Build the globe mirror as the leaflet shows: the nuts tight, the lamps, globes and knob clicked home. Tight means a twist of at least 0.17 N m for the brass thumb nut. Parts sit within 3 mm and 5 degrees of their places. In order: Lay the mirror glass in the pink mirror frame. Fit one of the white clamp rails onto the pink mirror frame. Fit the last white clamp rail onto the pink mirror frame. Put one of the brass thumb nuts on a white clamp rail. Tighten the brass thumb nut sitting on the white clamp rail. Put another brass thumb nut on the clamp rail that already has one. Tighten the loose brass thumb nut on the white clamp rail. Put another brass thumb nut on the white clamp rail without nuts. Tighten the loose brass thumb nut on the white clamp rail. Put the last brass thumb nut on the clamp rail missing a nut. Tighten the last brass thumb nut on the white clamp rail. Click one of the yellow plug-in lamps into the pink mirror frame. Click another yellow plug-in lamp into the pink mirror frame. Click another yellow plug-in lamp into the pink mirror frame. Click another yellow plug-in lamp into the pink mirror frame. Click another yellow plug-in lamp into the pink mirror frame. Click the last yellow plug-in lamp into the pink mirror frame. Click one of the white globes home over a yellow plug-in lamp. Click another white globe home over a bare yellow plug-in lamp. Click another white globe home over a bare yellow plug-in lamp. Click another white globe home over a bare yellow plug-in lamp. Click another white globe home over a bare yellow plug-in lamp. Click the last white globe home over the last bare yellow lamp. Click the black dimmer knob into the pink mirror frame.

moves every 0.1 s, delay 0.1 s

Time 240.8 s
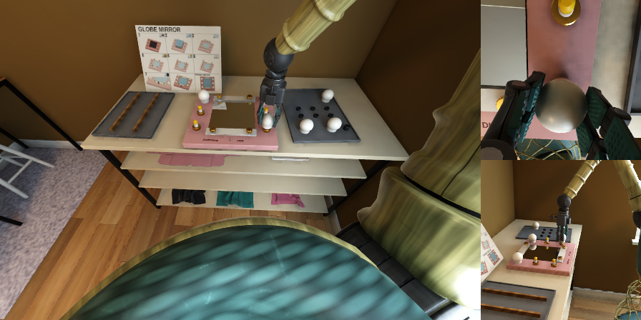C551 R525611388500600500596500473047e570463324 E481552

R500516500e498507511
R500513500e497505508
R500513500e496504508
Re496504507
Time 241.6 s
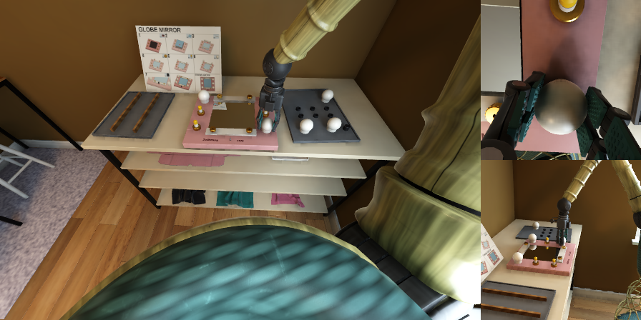C551 R525614388500600501596500473047e570464326 E481552

R500497500
hold
hold
R499499500
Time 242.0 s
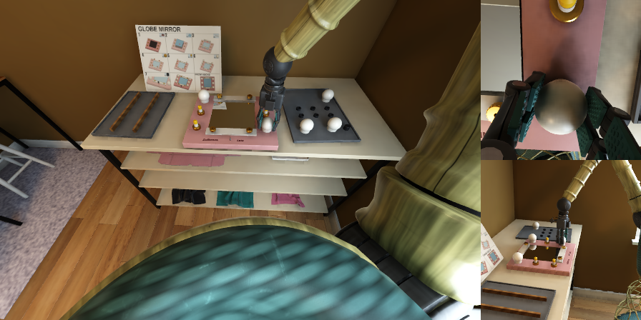C551 R525614388500600500596500473047e570464325 E481552

R499497500
R500487500
R499475500
R496462500
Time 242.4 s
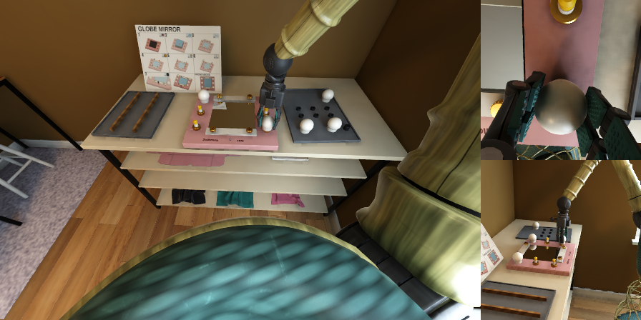C551 R525608388500600500596500473047e572462321 E481552

R491456500e512489476
R474467503
R458483506
R448495508
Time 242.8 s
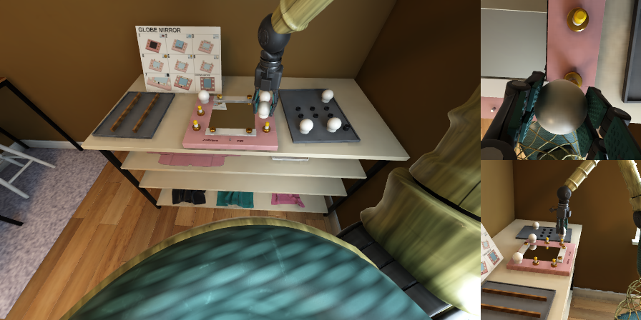C551 R517595389500600500596500473047e573459315 E481552

R446498507
R448500506e467505516
R448500507
R447500508
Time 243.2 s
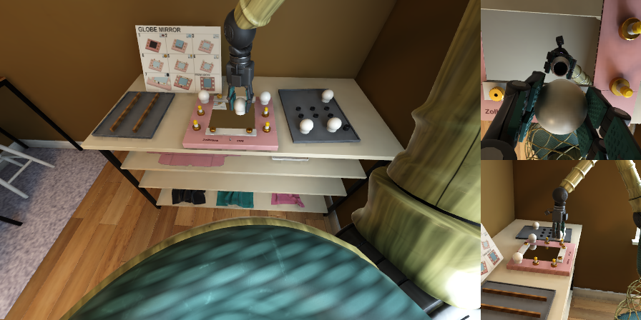C551 R492594392501600500596499473047e553460322 E481552

R446500507
R447500507
R449501508e468511513
R451506508
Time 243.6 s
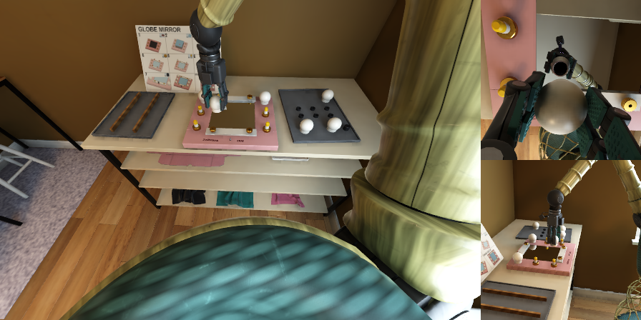C551 R472594395501600500596499473047e540462326 E481552

R455511507
R466515504
R479516502
R491511501
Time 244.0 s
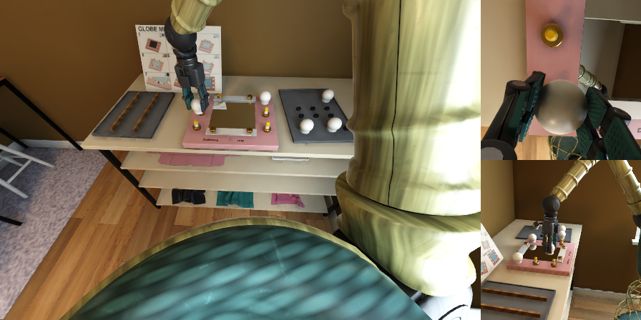C551 R455599398501600500596499473047e526468331 E481552

hold
R500500500500500501500
hold
R500501498
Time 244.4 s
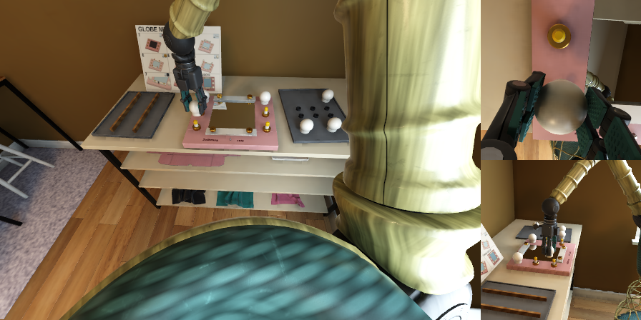C551 R453601398500600500596500473047e523470333 E481552

R497503489
R495504480
R495503482
R497502489
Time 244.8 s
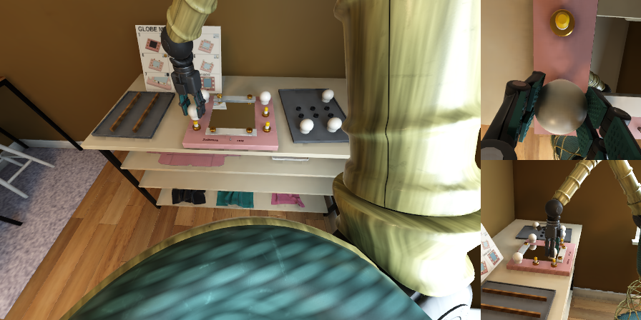C551 R452603392500600500596500473047e521468330 E481552

R499503496
R500505499
R500506500
R500509500
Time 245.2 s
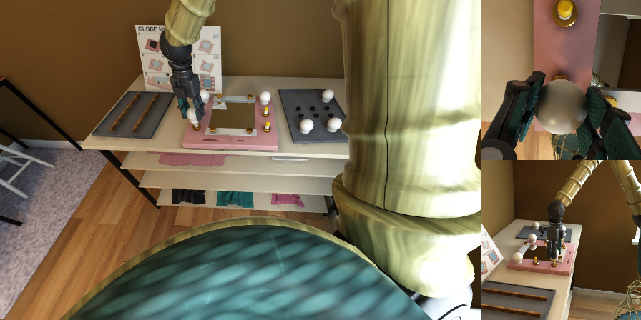C551 R452605391500600500596500473047e521468330 E481552

R500515500e496506507
R500520500e494508510
R499521500e493509509
R499519500e492508508
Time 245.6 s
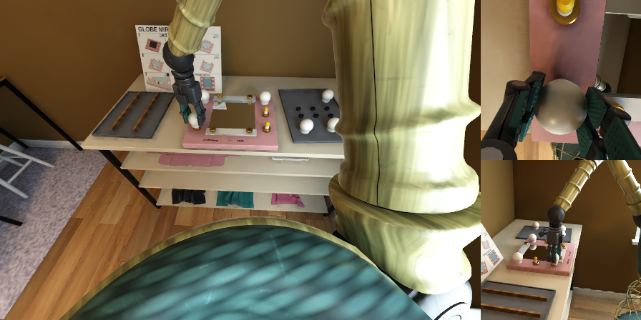C551 R451613391500600500596500473047e518472334 E481552

R500516499e493507506
R500513500e495505505
R500513501e497506506
hold
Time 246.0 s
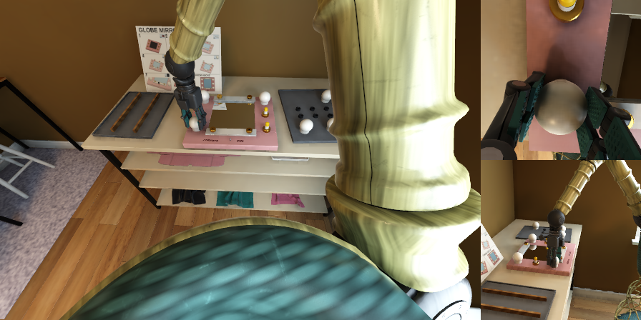C551 R451615391500600500596500473047e516473336 E481552

hold
R500505500
R500499500
R500497500
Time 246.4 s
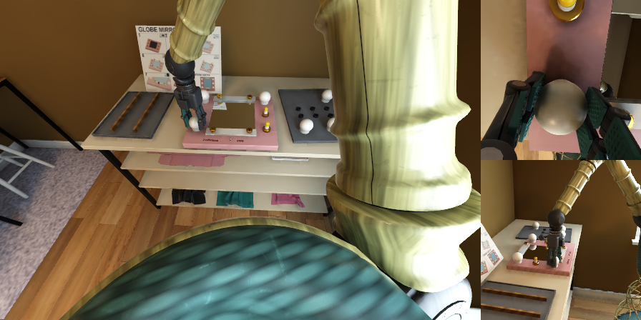C551 R451615390500600500596500473047e517472334 E481552

hold
hold
R500497500500500500519
hold
hold
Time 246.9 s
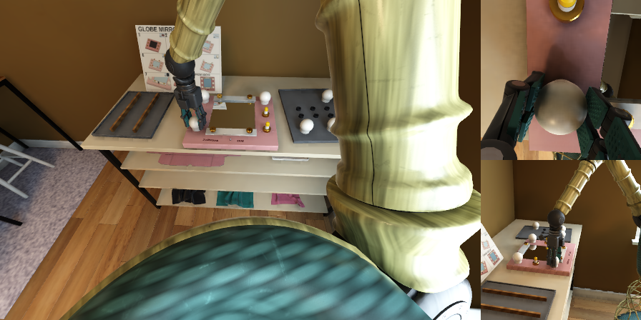C551 R451614391499600501596501473055e517472334 E481552

hold
R500493500
R500480500
R504466499
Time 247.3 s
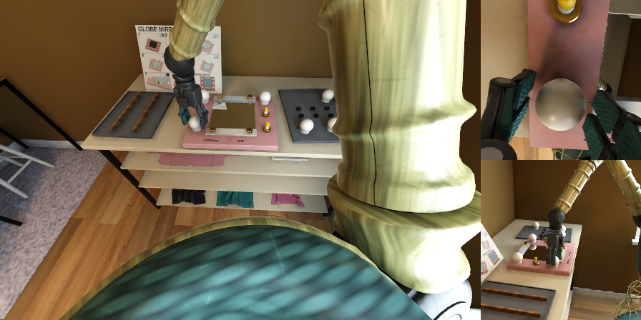C551 R452612391500600500596500473066e518472333 E481552

R511457499e524483484
R525464500e532484486
R543481501e537487490
R553495501e540490494
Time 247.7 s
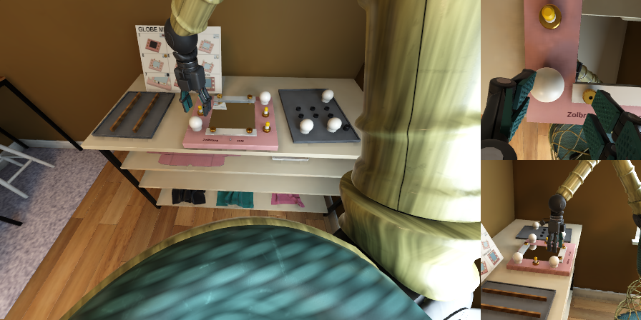C551 R462596391499600501596501473066e532463326 E481552

R556500501e540493494
R556501500e539494493
R557500500e539495493
R557500500e539495492
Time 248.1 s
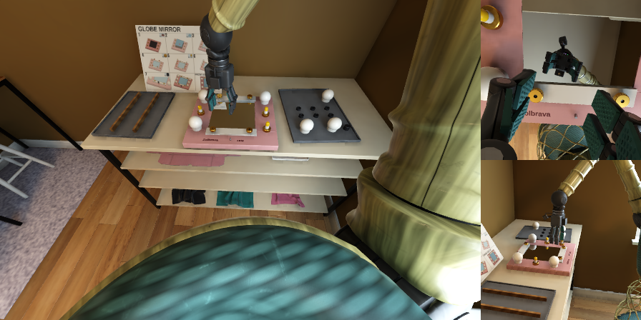C551 R487596391499600500596501473066e550460323 E481552

R556501500e538497491
R556501501e537499490
R556500501e537500489
R557500500e538500488
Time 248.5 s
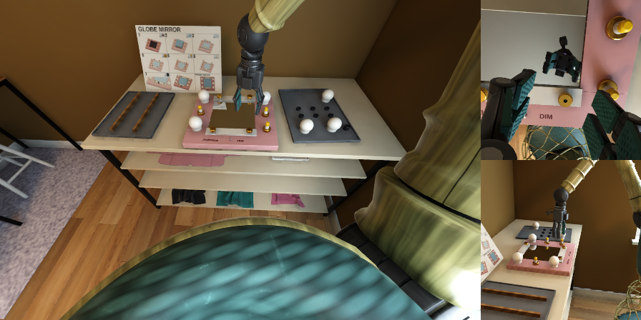C551 R508596391499600500596501473066e563460320 E481552

R557500500e537501488
R556500501e536502487
R556500501e535504486
R556500501500500498500e534505486
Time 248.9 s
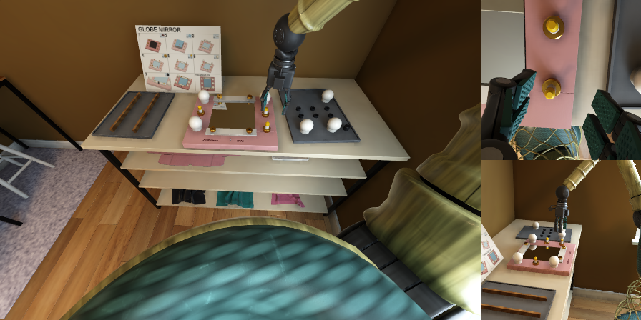C551 R536596392498600500596502473066e585461313 E481552

R556500501e534505485
R555503501
R553510501
R543518501
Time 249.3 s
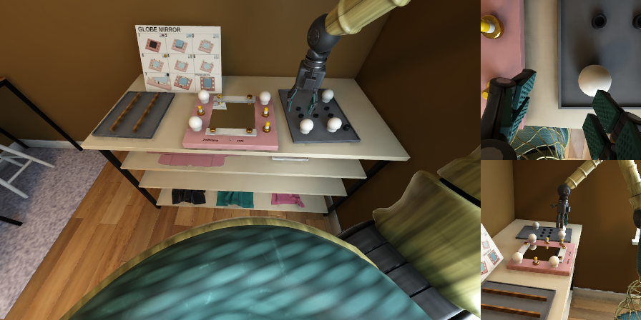C551 R557597392499600500596501473066e597463309 E481552

R529523501e513510506
R515519500e506507508
R506509500
hold
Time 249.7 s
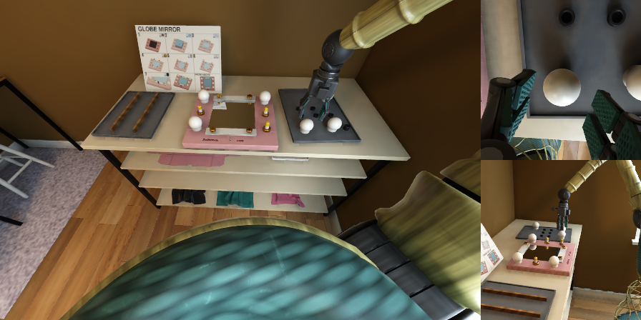C551 R567605392499600500596501473066e604467309 E481552

hold
hold
R499512500
R499524500
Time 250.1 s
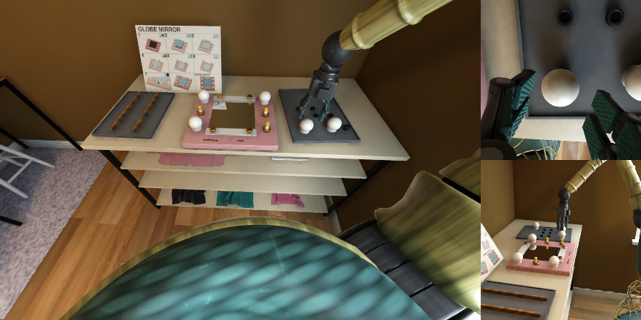C551 R568607392500600500596500473066e603468312 E481552

R499528501
R500524500
R500515499
R499507500e502504505
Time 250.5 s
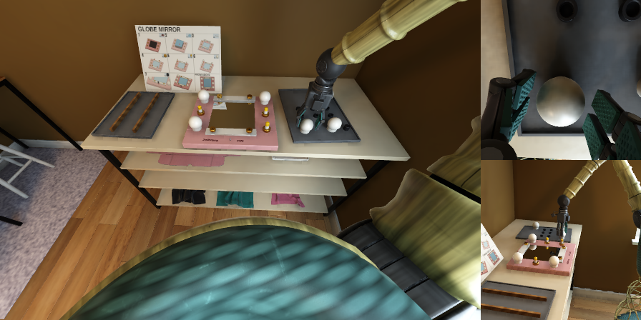C551 R568617392500600500596500473066e601470318 E481552

Re504502501
hold
hold
R499500499500500500470
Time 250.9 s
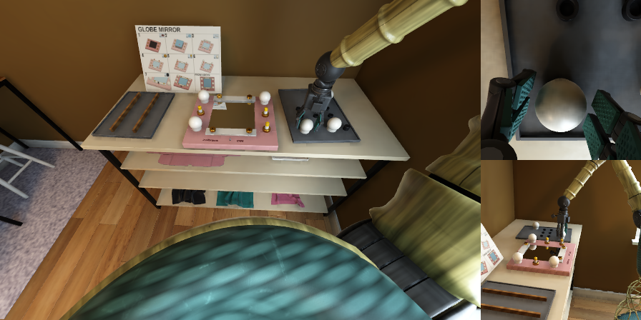C551 R568618392500600500596500473066e601471319 E481552

R500500499
hold
hold
R499497500
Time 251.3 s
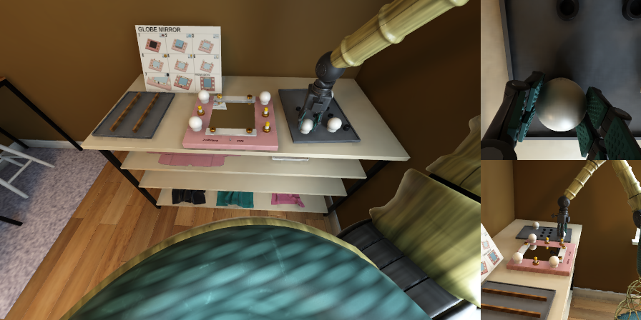C551 R568618392500600500596500473048e601471319 E481552

R499486500
R500473500
R500459499
R497452501
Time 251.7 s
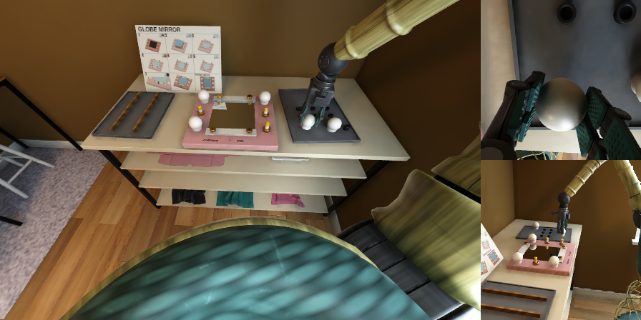C551 R568608392500600500596500473048e602467311 E481552

R484458510
R471470521
R461486529e477501523
R456496531e474505531
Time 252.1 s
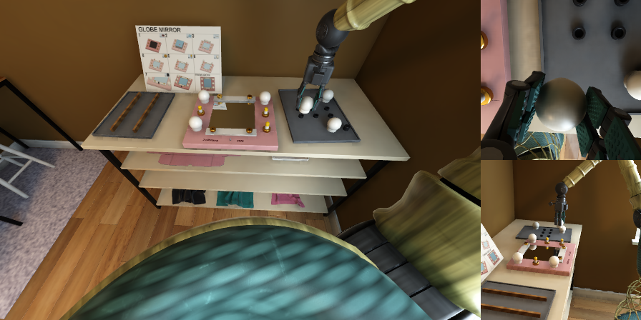C551 R557594400501600500596499473048e596464312 E481552

R455500532e471506533
R455501532e470507533
R456505531e469509532
R460510529e471511531
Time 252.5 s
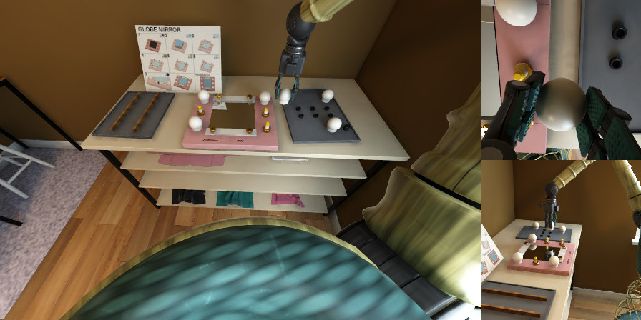C551 R538595414501600500596499473048e582467326 E481552

R470516522
R481518513
R492512506
hold
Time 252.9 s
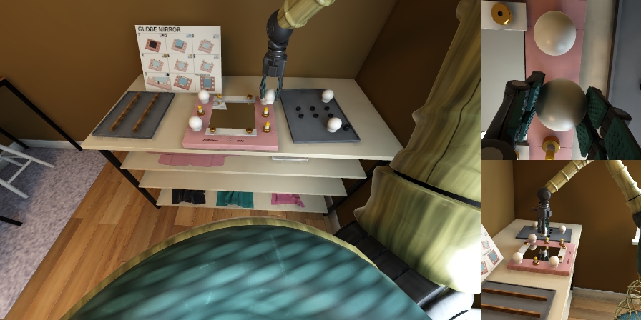C551 R528601420500600500596499473048e575471334 E481552

hold
hold
R495501489
R492502479
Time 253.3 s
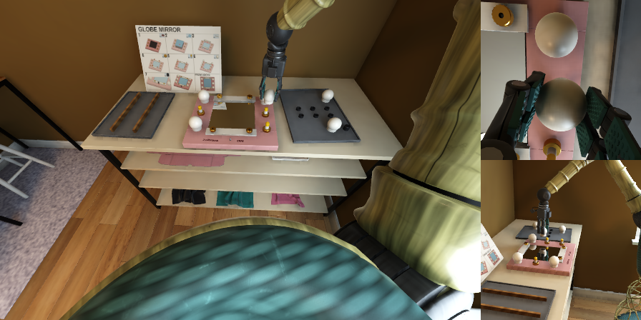C551 R528602418500600500596500473048e574471334 E481552

R493501480
R496500488
R499504495
R500505499
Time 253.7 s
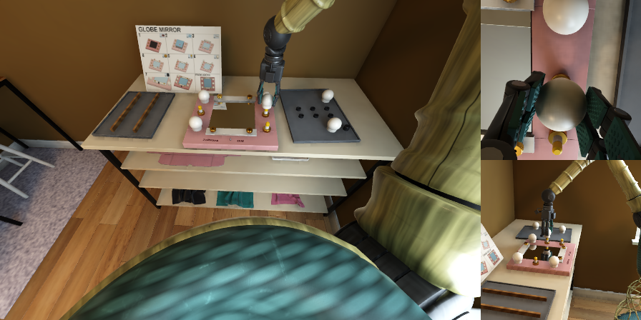C551 R526602413500600500596500473048e573468332 E481552

R499506500
R499508500
R500515500
R500520500e499508511
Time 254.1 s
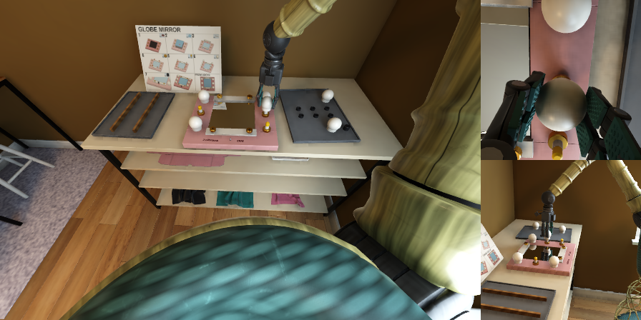C551 R526606413500600500596500473048e572469333 E481552

R499521500
R500519500
R500516500
R500513499
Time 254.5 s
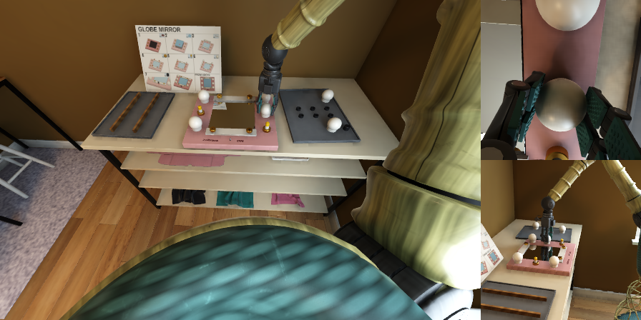C551 R526614413500600501596500473047e571473338 E481552

R500514500
hold
hold
R500505500
R500498500
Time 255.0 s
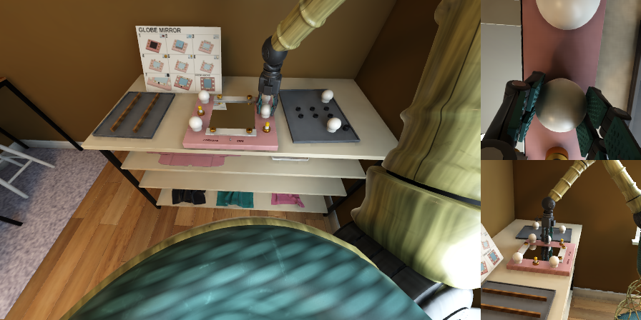C551 R526614413500600501596500473047e570473338 E481552

R500497500
hold
hold
R500497500500500500518
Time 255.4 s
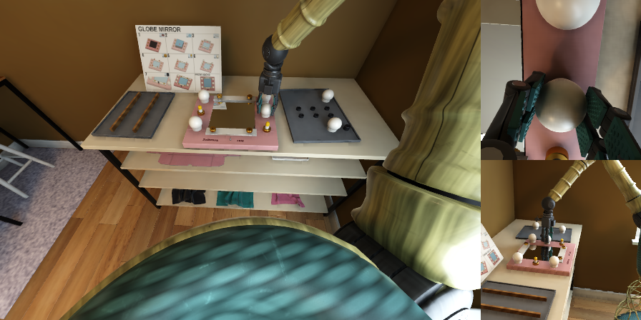C551 R526614413500600501596500473047e570472337 E481552

hold
hold
hold
R499493500
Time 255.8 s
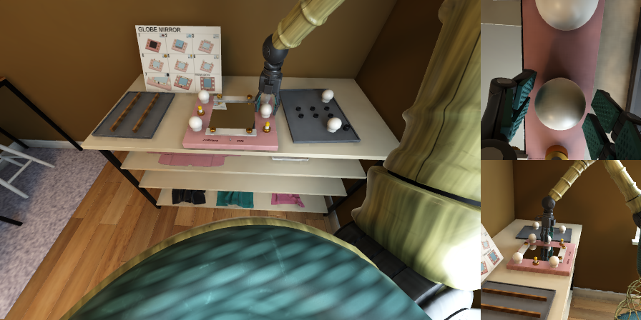C551 R526613413500600501596500473065e570472337 E481552

R499480499
R504467501e513491484
R512460504e520492481
R525467511
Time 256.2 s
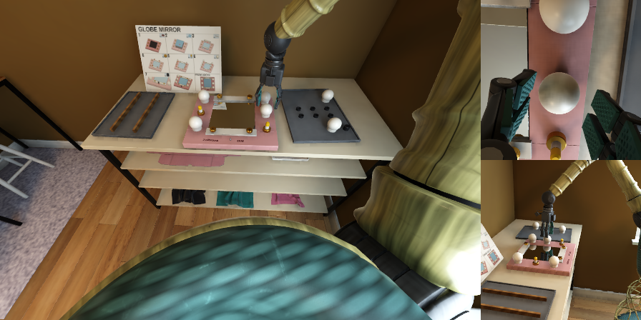C551 R528601414500600501596500473065e576469331 E481552

R539483518
R547496522
R551501523e530514505
R550500522e530515505
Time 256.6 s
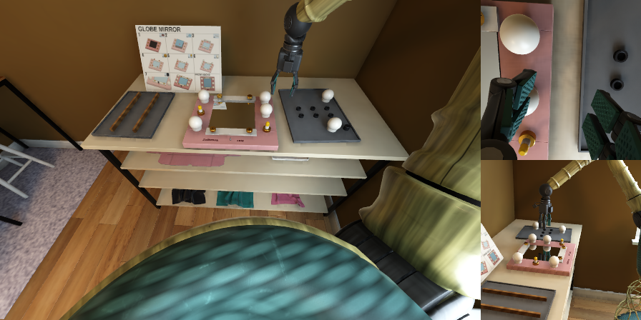C551 R547596422500600500596501473065e588472330 E481552

R550500522e527515505
R550500522e524515505
R550500523e522516505
R550500523e521516506
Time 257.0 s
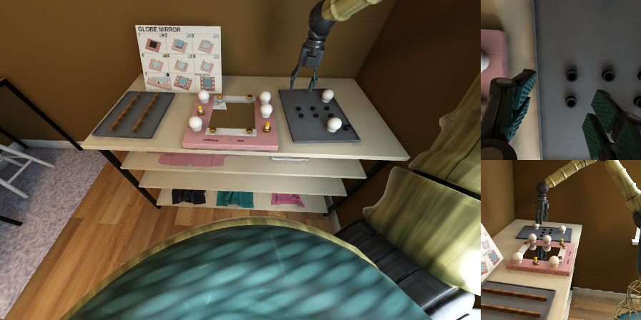C551 R569596432499600500596501473065e599479332 E481552

R549501522e520517507
R549500522e519518507
R550500522500501499500e518519508
R548503522e517520510
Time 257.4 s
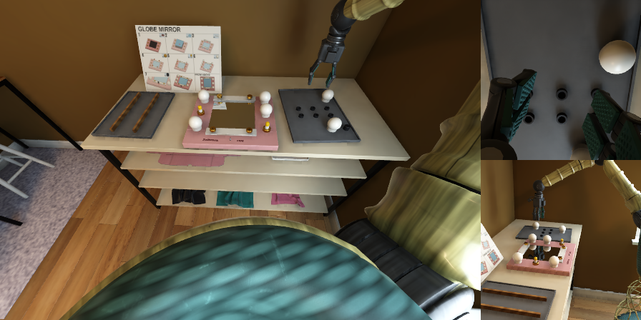C551 R591596442499600500596501473065e608487335 E481552

R545511520
R537518517
R525522511
R512518506
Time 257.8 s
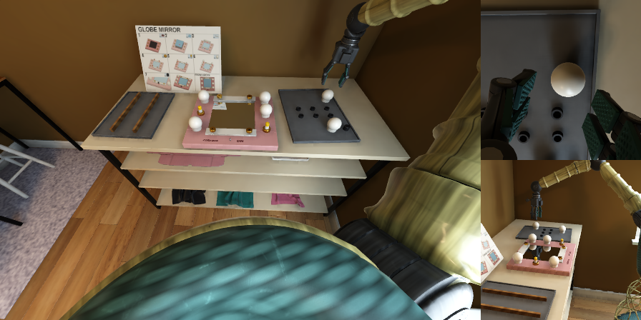C551 R607603450499600500596500473065e613496340 E481552

R503508501
hold
R498498499
hold
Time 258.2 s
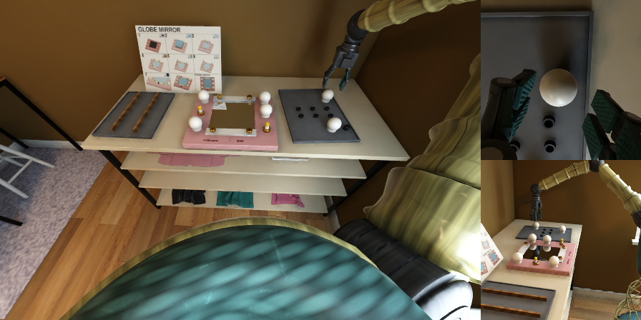C551 R608605450500600500596500473065e614498341 E481552

hold
R498512500
R497524500e502511507
R498529500
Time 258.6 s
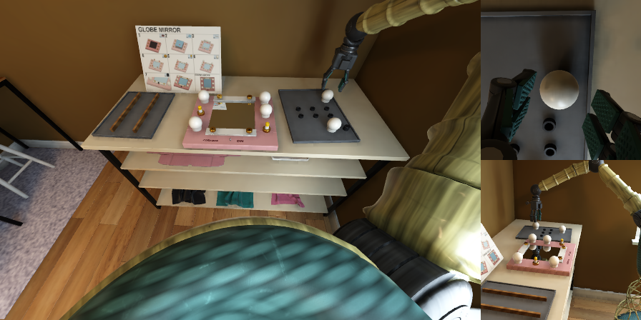C551 R608611450500600500596500473065e614500343 E481552

R499525500
R499515499
R499506499
hold
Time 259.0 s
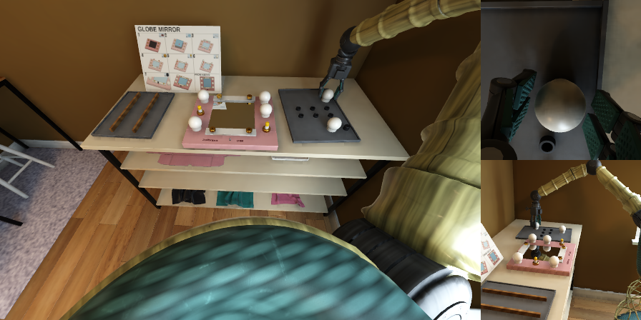C551 R607618450500600500596500473065e614502345 E481552

hold
R500500500500500500470
hold
hold
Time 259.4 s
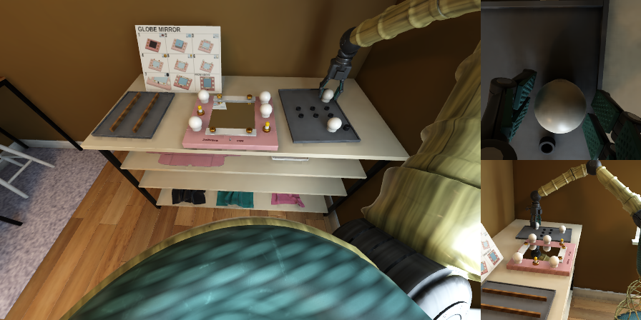C551 R607619450500600500596500473052e614502345 E481552

hold
R500497499
R500486499
R499472499
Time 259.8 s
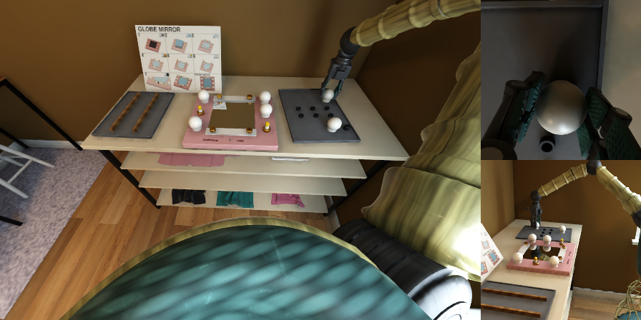C551 R608616450500600500596500473048e614501344 E481552

R498457499e500485487
R496450497e499482485
R484457489e495477483
R470470480e491474482
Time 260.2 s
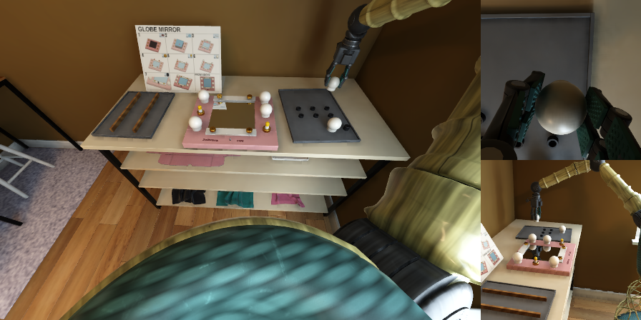C551 R605598448500600500596500473048e613493337 E481552

R459484473e488474482
R454494470e487476484
R453500468e486478485
R453500468e485480486
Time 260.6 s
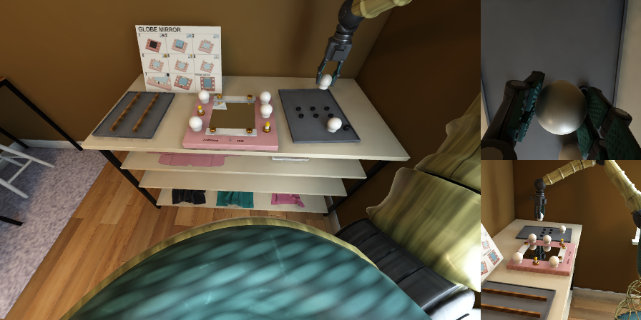C551 R586594436501600501596500473048e607482330 E481552

R453499468
R454499468
R453499468e482482489
R453500469e483484490
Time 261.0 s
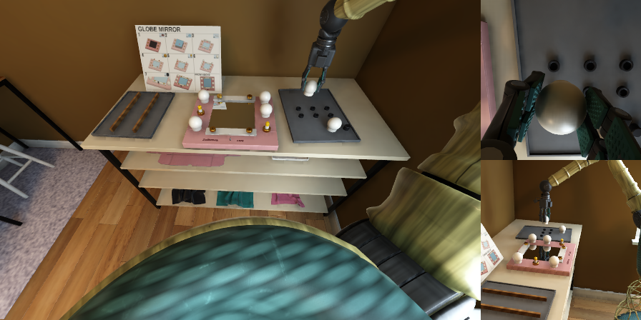C551 R567594422501600500596499473048e599473324 E481552

R453499469
R453499468
R452499468e478485491
R453500469
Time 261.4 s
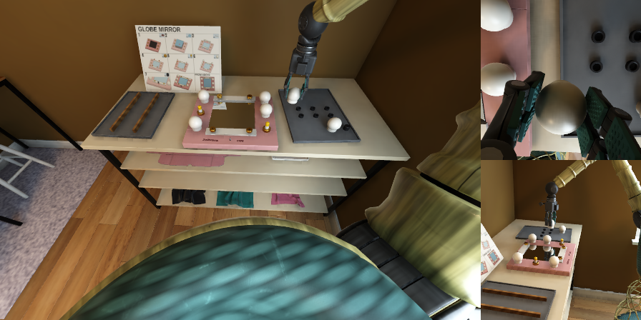C551 R546594408501600500596499473048e589466320 E481552

R456505470
R459510472
R468514479500499501500
R480517487e490502508
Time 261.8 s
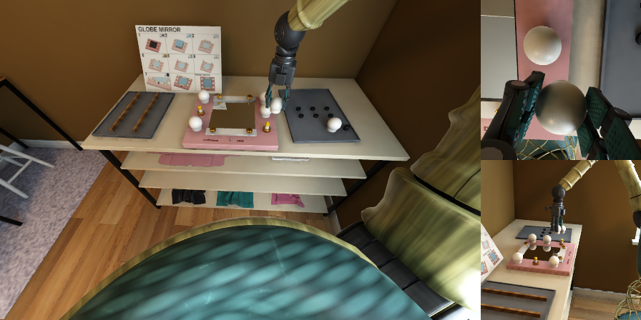C551 R530598396501600500596499473048e577461319 E481552

R491512495
hold
hold
hold
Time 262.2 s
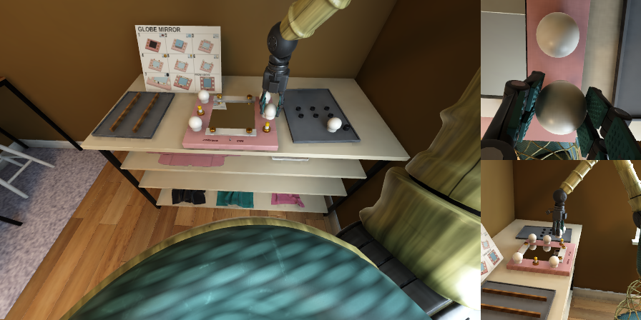C551 R527601395500600500596500473048e576462321 E481552

R496501490
R493503481
R494502483
R496501490
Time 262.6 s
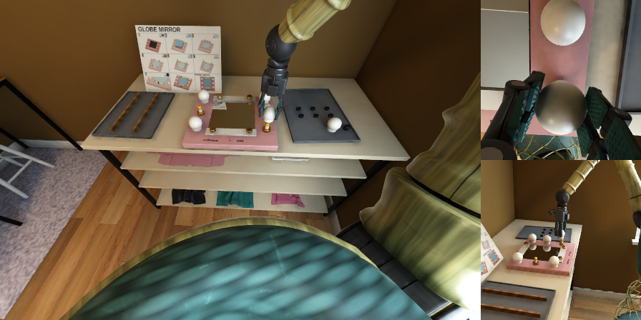C551 R525602390500600501596500473048e574460318 E481552

R499503497
R500505499
R499506499
R499509499
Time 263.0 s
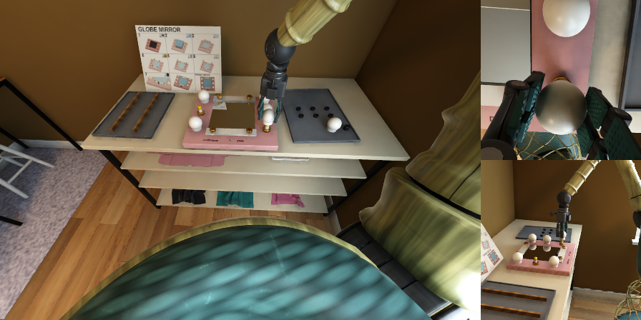C551 R525604389500600500596500473048e574460318 E481552

R500515500
R500520500
R500521500
R500519500e496508514
